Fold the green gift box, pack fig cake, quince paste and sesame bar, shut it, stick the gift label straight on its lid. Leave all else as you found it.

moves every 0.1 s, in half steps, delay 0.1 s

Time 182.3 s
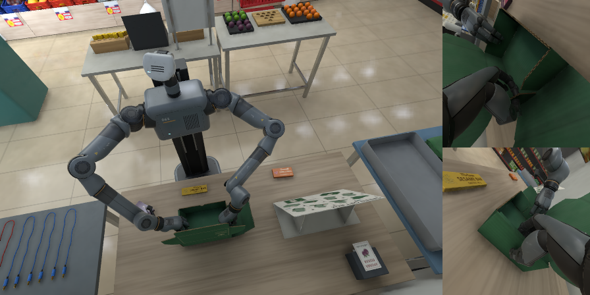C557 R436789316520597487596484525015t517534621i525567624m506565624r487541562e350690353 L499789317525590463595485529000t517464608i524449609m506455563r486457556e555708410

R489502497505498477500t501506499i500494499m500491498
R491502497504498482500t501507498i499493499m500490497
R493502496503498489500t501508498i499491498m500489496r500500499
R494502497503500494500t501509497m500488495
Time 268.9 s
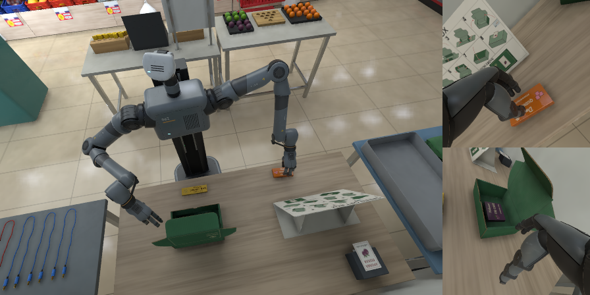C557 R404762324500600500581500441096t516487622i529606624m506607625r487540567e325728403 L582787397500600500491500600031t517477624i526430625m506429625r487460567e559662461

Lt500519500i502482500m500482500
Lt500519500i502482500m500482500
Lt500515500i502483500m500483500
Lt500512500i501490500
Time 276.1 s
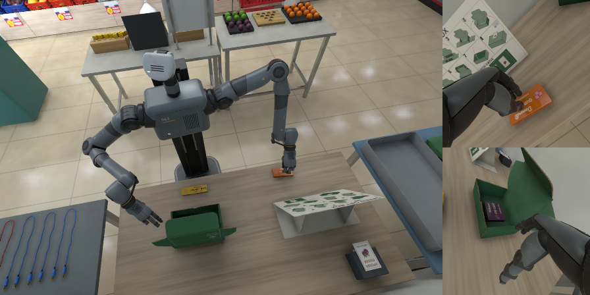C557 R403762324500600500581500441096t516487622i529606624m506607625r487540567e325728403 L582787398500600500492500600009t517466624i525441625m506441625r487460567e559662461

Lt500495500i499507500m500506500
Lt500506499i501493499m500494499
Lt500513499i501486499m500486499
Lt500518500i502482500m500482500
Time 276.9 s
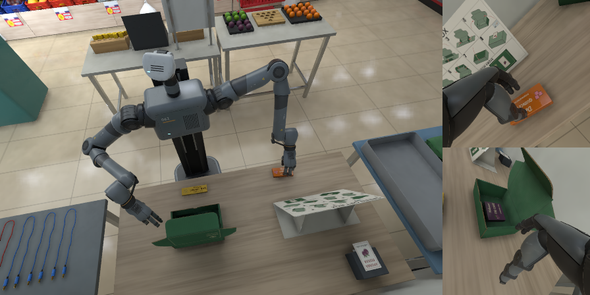C557 R403762324500600500581500441096t516487622i529606624m506607625r487540567e325728403 L582787398500600500492500600053t517488624i527418625m506418624r487460567e559662461

Lt500515500i501486500m500484500
Lt500512499m500489500
Lt500506500i501495500
hold
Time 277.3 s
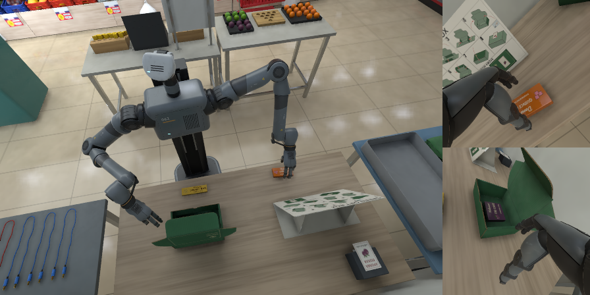C557 R403762324500600500581500441096t516487622i529606624m506607625r487540567e325728403 L582787398500600500492500600090t517507623i528401625m506399625r487460567e559662461

hold
L500488500
L500468500
L499454499
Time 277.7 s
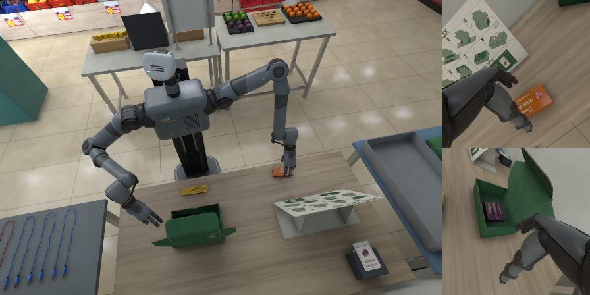C557 R404762324500600500581500441096t516487622i529606624m506607625r487540567e325728403 L582785398500600500492500600092t517508623i529399625m506398625r487460567e558661461

L497450497
L499462499
L500482500
L500498500
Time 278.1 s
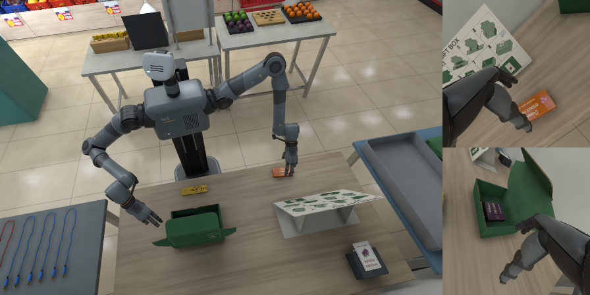C557 R403762324500600500581500441096t516487622i529606624m506607625r487540567e325728403 L582776397500600500492500600092t517508623i529399625m506398625r487460567e554652458

hold
hold
hold
L499522501
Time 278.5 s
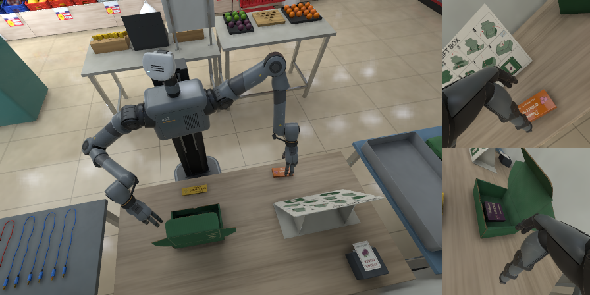C557 R404762324500600500581500441096t516487622i529606624m506607625r487540567e325728403 L582776397500600500492500600092t517508623i529399625m506398625r487460567e553652458

L500546503
L501558501
L501556501500502500500
L500556503
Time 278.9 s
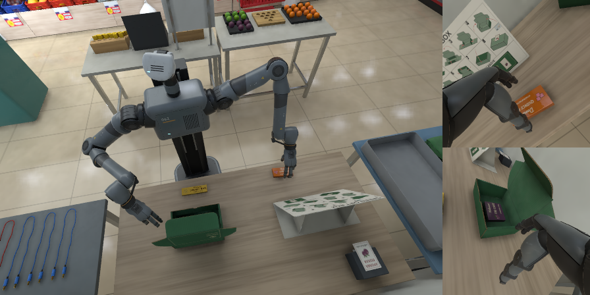C557 R404762324500600500581500441096t516487622i529606624m506607625r487540567e325728403 L582786398500600500492500600092t517508623i529399625m506398625r487460567e557659460

L500550500
L500534500
L501516501
L500504500
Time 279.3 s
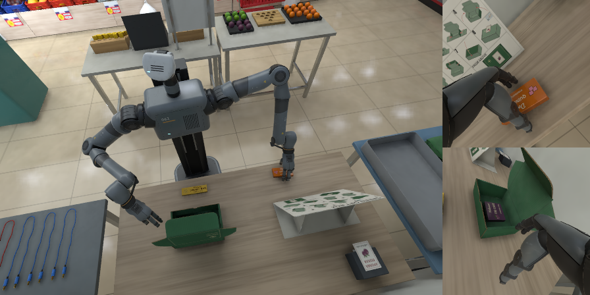C557 R403762324500600500581500441096t516487622i529606624m506607625r487540567e325728403 L582795398500600500493500600092t517508623i529399625m506398625r487460567e561670463

hold
hold
hold
hold
L500506500
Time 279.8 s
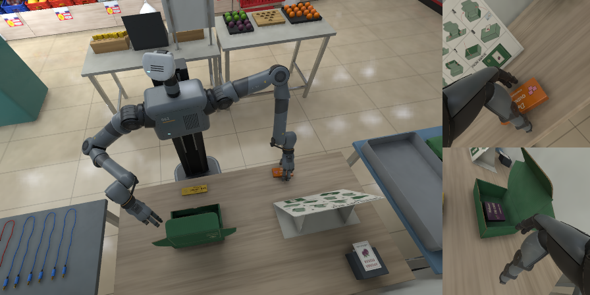C557 R403762324500600500581500441096t516487622i529606624m506607625r487540567e325728403 L582795398500600500493500600092t517508623i529399625m506398625r487460567e561671463

L500510500
L500510500
L501510501
L500512500
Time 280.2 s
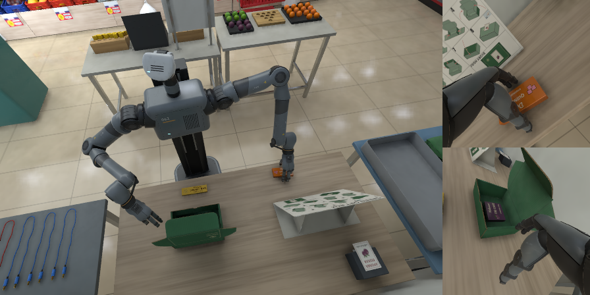C557 R403762324500600500581500441096t516487622i529606624m506607625r487540567e325728403 L582797398500600500493500600092t517508623i529399625m506398625r487460567e562672463

L500500500
L500498503
hold
hold
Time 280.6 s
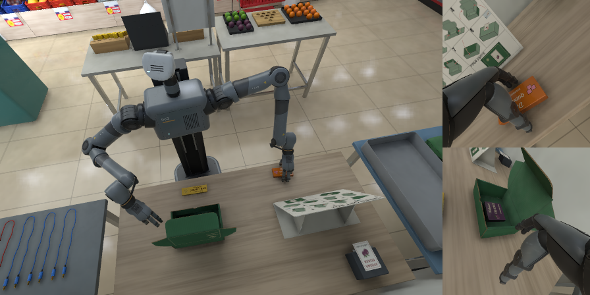C557 R403762324500600500581500441096t516487622i529606624m506607625r487540567e325728403 L582797398500600500493500600093t517508623i529399625m506398625r487460567e562673463

hold
hold
Lt500497500i500501500m500502500
L500498500t500494500i500504500m500505500
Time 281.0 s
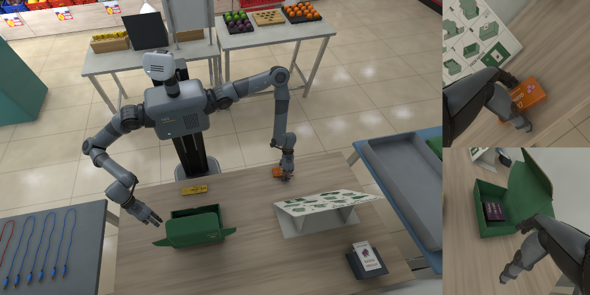C557 R403762324500600500581500441096t516487622i529606624m506607625r487540567e325728403 L582797398500600500493500600092t517508623i529399625m506398625r487460567e562673463

Lm500505500
Lt500496500i500503500m500505500
Lt500495500i500503500m500505500
Lt500495500i500503500m500505500
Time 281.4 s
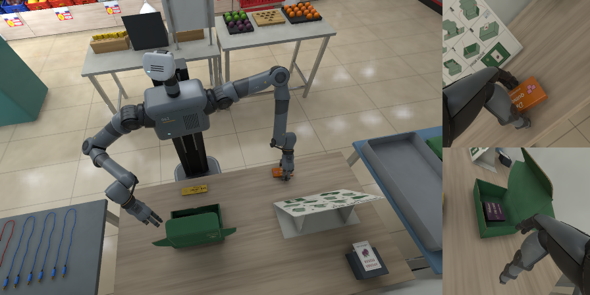C557 R403762324500600500581500441096t516487622i529606624m506607625r487540567e325728403 L582797398500600500493500600080t517501624i528404625m506404625r487460567e562672463

Lt500495500i500503500m500505500
Lt500495500i500503500m500505500
Lt500495500i500503500m500505500
Lt500495500i500503500m500505500
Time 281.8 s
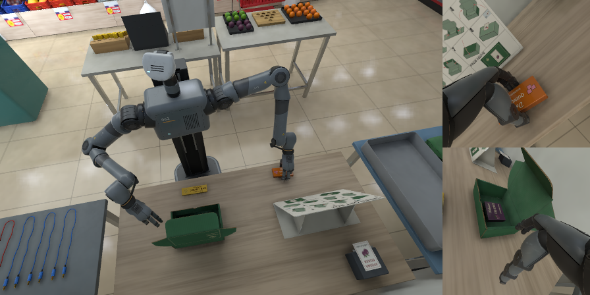C557 R403762324500600500581500441096t516487622i529606624m506607625r487540567e325728403 L582797398500600500493500600069t517495624i528408625m506411625r487460567e562672463

Lt500496500i500503500m500505500
Lt500496500i500503500m500505500
Lt500496500i500503500m500505500
L500498500t500496500i500503500m500505500
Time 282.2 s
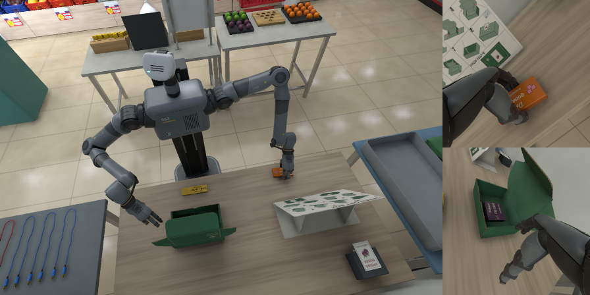C557 R403762324500600500581500441096t516487622i529606624m506607625r487540567e325728403 L582797398500600500493500600059t517490624i527412625m506417625r487460567e562672463

L501488501t500501500i500503500m500499500
L501474501i500503500m500499500
L500456500i500503500
L497448500i500504500
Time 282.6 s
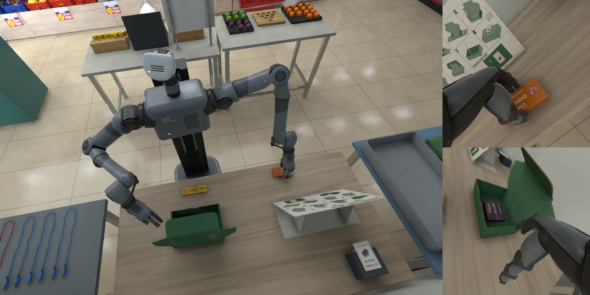C557 R404762324500600500581500441096t516487622i529606624m506607625r487540567e325728403 L582793398500600500493500600058t517490624i527415625m506416625r487460567e561669463

L497464500
Li500504500
Li500505500
Li500505500
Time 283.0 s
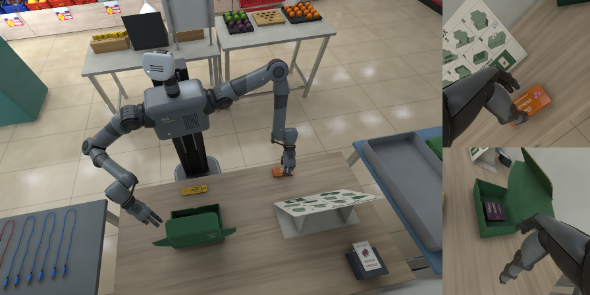C557 R403762324500600500581500441096t516487622i529606624m506607625r487540567e325728403 L582787398500600500493500600056t517490624i527420625m506416625r487460567e559662461

Li499506500
Li499506500
Lt500499500i500499500m500501500
Lt500504500i501485500m500495500
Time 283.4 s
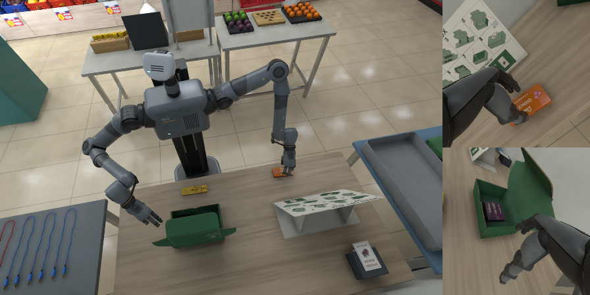C557 R403762324500600500581500441096t516487622i529606624m506607625r487540567e325728403 L582787398500600500493500600052t517490624i526427625m506416625r487460567e559662461

Lt500510500i502480500m500490500
Lt500515500i502480499m500485500
Lt500514500i501486500m500487500
hold
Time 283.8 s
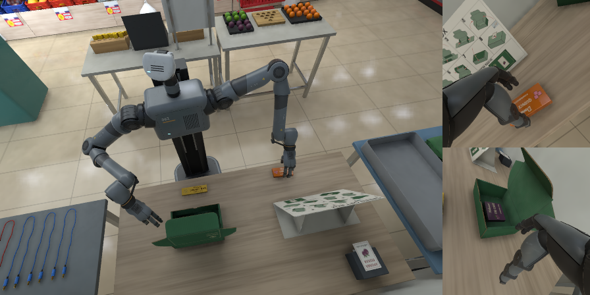C557 R403762324500600500581500441096t516487622i529606624m506607625r487540567e325728403 L582787398500600500493500600082t517503624i528404625m506404625r487460567e559662461

hold
hold
L500498500
L500484500i500499499
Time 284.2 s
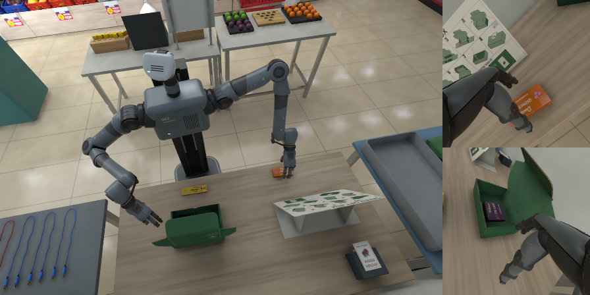C557 R403762324500600500581500441096t516487622i529606624m506607625r487540567e325728403 L582787398500600500493500600092t517508623i528400626m506399625r487460567e559662461

L500464500
L501452501
L500452500
L500466500
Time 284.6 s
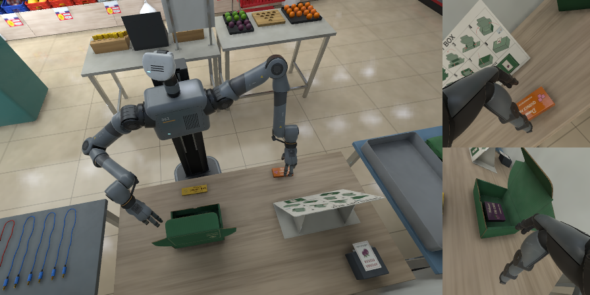C557 R403762324500600500581500441096t516487622i529606624m506607625r487540567e325728403 L582779398500600500493500600091t517508623i528403626m506399625r487460567e556656459

hold
hold
hold
L500500500
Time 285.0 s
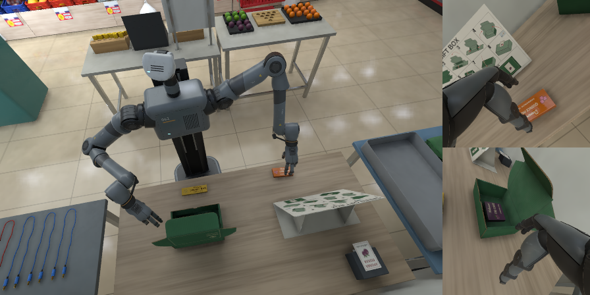C557 R403762324500600500581500441096t516487622i529606624m506607625r487540567e325728403 L582776398500600500493500600091t517508623i528403626m506399625r487460567e554652458

L500506500t500495500i500498498m500503499
L500528500i500499498m500504499
L500548500m500504500
L501556501500498500500
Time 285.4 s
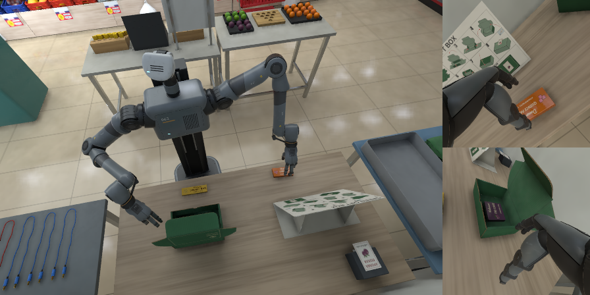C557 R403762324500600500581500441096t516487622i529606624m506607625r487540567e325728403 L582780398500600500493500600084t517504623i528404626m506402624r487460567e555654459

L501556501i500500499
L500554500
L499548501
L501532501
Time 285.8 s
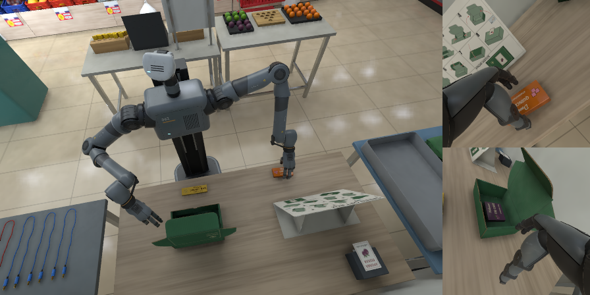C557 R403762324500600500581500441096t516487622i529606624m506607625r487540567e325728403 L582792398500600500492500600083t517503623i528404624m506404625r487460567e560666462

L501518501
L500510500500498500500
L500504500
hold
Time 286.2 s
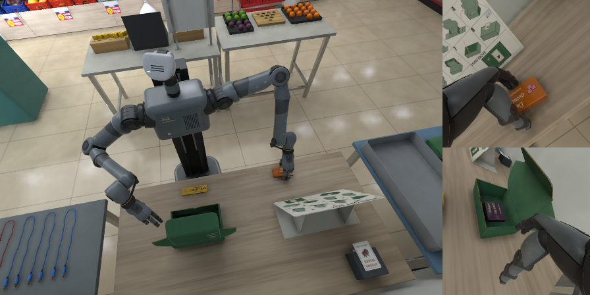C557 R403762324500600500581500441096t516487622i529606624m506607625r487540567e325728403 L582797398500600500491500600083t517503623i528404624m506404625r487460567e562672463

L500500500
hold
hold
Lt500494500i499505500m500504500
Lt500493500i499506500m500505500
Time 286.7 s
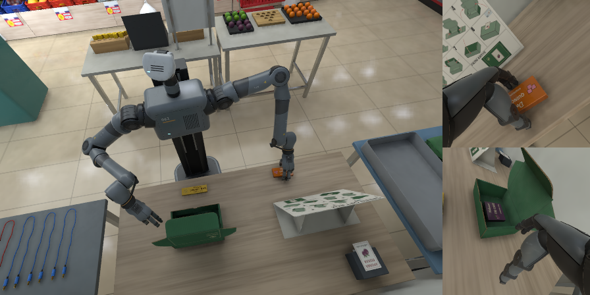C557 R403762324500600500581500441096t516487622i529606624m506607625r487540567e325728403 L582797398500600500491500600083t517503623i528404624m506404625r487460567e562672463

Lt500494500i499507500m500505500
Lt500494500i499506500m500505500
Lt500494500i499506500m500505500
Lt500494500i499506500m500505500
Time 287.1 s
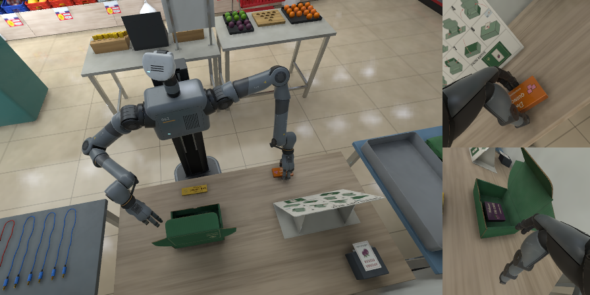C557 R403762324500600500581500441096t516487622i529606624m506607625r487540567e325728403 L582797398500600500491500600068t517495623i527412624m506410625r487460567e562672463

Lt500495500i499506500m500505500
Lt500495500i499506500m500505500
Lt500495500i500500501m500505500
Lt500501500i500499500m500505500
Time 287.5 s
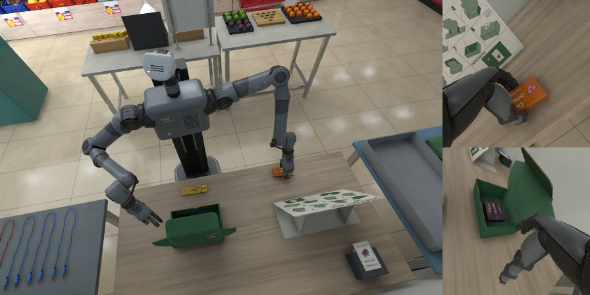C557 R403762324500600500581500441096t516487622i529606624m506607625r487540567e325728403 L582797398500600500491500600056t517490623i527418624m506416625r487460567e562672463

Lt500498500i500502500m500501500
Lt500490500i500506500m500504499r500500498
Lt501482498i499509499m500507498r500500497
Lt501480498i499509499m500508498r500500497
Lt501480497i499510499m500509498r500500497
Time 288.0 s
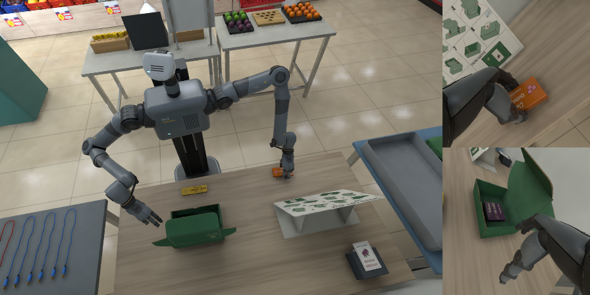C557 R403762324500600500581500441096t516487622i529606624m506607625r487540567e325728403 L582797398500600500491500600053t517488623i527419625m506418624r487460564e562672463

Lr500500497
Lr500500497
Lr500500497
hold
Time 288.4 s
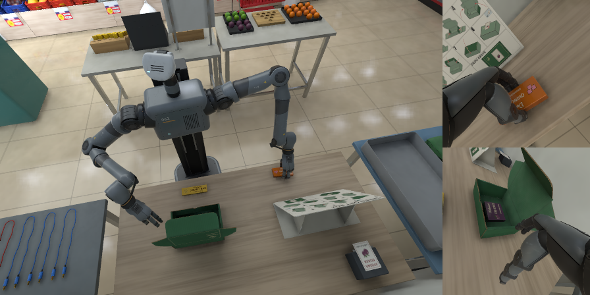C557 R403762324500600500581500441096t516487622i529606624m506607625r487540567e325728403 L582797398500600500491500600053t517488623i527419625m506418624r487460561e562672463

L500496500r500499497
L500486500
L500470500
L500452500r500499499
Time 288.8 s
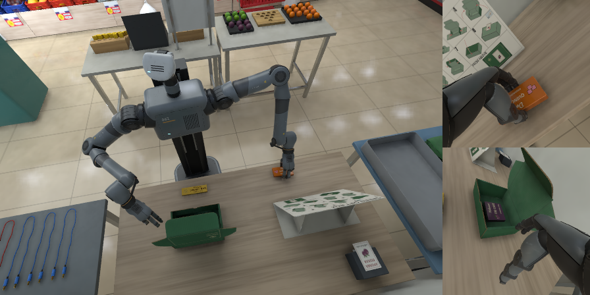C557 R404762324500600500581500441096t516487622i529606624m506607625r487540567e325728403 L582795398500600500491500600053t517488623i527419625m506418624r487459557e561671463

L497448500
L497468500
L499490501
L500500500
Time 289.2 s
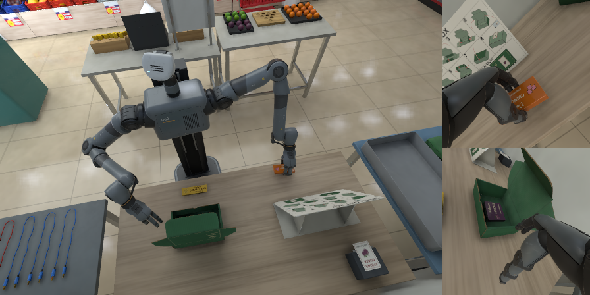C557 R403762324500600500581500441096t516487622i529606624m506607625r487540567e325728403 L582786398500600500491500600053t516488623i527419625m506418624r487458557e558662461

hold
hold
L500498500
Le500502508
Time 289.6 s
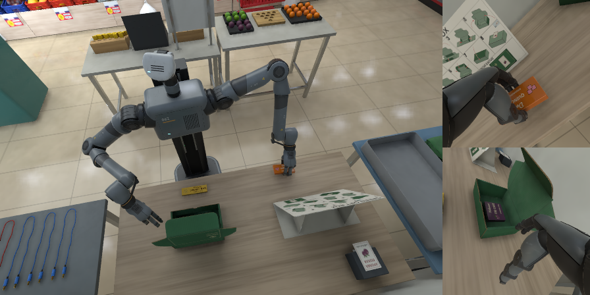C557 R404762324500600500581500441096t516487622i529606624m506607625r487540567e325728403 L582787398500600500491500600053t516488623i527419625m506418624r487458557e558662461

hold
Le500504511
L500500503t503481498r500499500
Le499504510
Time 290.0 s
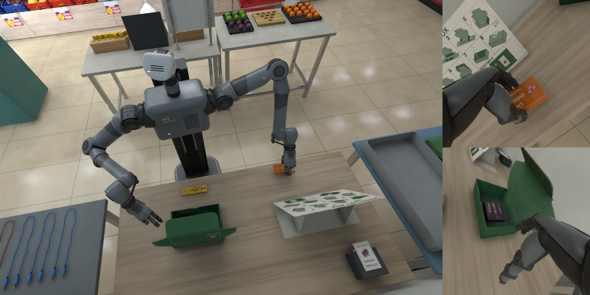C557 R404762324500600500581500441096t516487622i529606624m506607625r487540567e325728403 L582787398500600500491500600053t517488623i527419625m506418624r487458557e559662463

hold
L499492499e497502511
L499460499e483476520
L494418492e468450525
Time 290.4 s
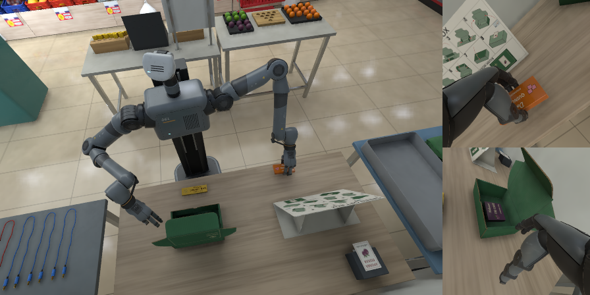C557 R404762324500600500581500441096t516487622i529606624m506607625r487540567e325728403 L582785398500600500492500600053t518488624i527419625m506419624r486457557e558663465

L481416488500498500500
L470438477
L467452468e482492530
L465464467e490518546
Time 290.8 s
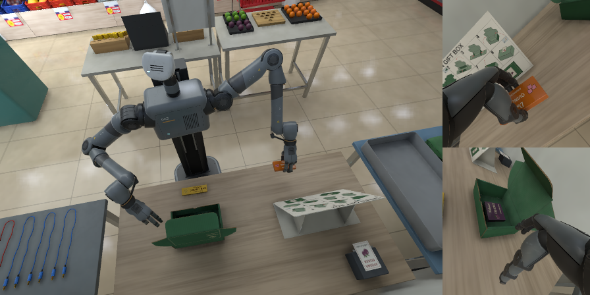C557 R403762324500600500581500441096t516487622i529606624m506607625r487540567e325728403 L578769394500600500491500600053t518488624i527419625m506419624r486457557e552654470

L462480464t501480497
L458492463499498501500
L458494460
L448494447
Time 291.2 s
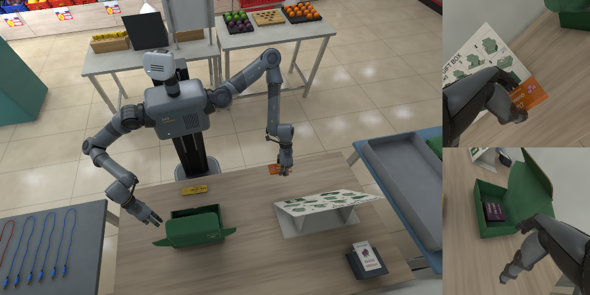C557 R404762324500600500581500441096t516487622i529606624m506607625r487540567e325728403 L570765387500600500490500599053t517488624i527419625m506418624r486457557e551660478

L433498434
L423498424500498500500
L420498424
L420498424
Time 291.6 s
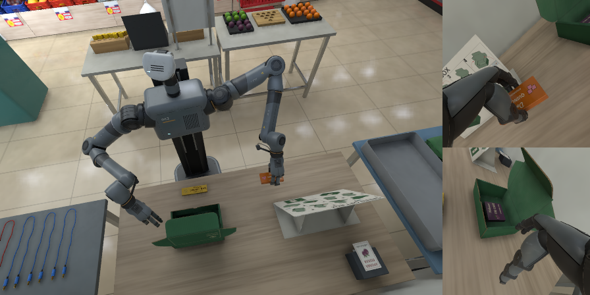C557 R404762324500600500581500441096t516487622i529606624m506607625r487540567e325728403 L556765372501600500489500599053t517488624i527419625m506418624r486457557e557667473

L420498424499500501500
L422498423499498501500
L420500424
L419500428500498500500
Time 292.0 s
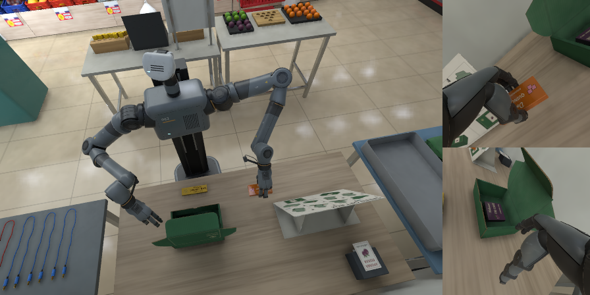C557 R403762324500600500581500441096t516487622i529606624m506607625r487540567e325728403 L538765355500600500488500599053t517488624i527419625m506418624r486457557e563670456

L416498434
L411498440
L405498448500498500500
L401498456e482516406
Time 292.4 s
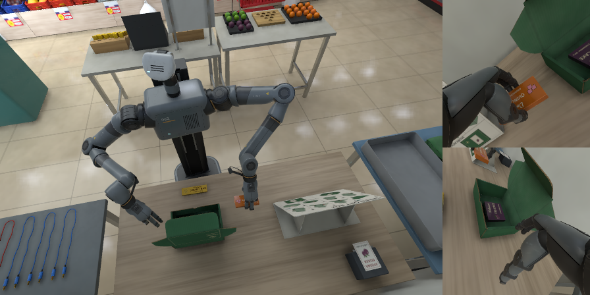C557 R403762324500600500581500441096t516487622i529606624m506607625r487540567e325728403 L519765341500600500487500599053t517488624i527419625m506418624r486457557e565675434

L396498461e472516404
L396500467e468518409
L396498470499498499500e460518409
L396498470e448518409
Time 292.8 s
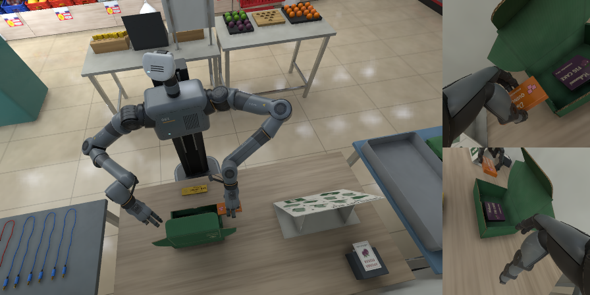C557 R403762323500600500581500441096t516487622i529606624m506607625r487540567e325728403 L497765333500600500485500599053t517488624i527419625m506418624r486457557e559679414

L396498470500498500500e441520414
L396500470e436522419
L396506467e432524424
L406526468e429532430
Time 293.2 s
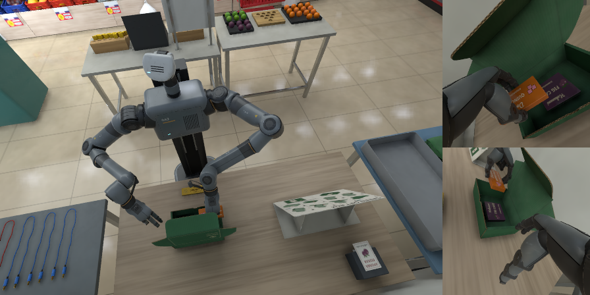C557 R403762323500600500581500441096t516487622i529606624m506607625r487540567e325729403 L474766326500600500484500599053t517488624i527419625m506418624r486457557e547683395

L420554471e428544442
L446580476e443556462
L476596482e459564480
L494586489e474556492
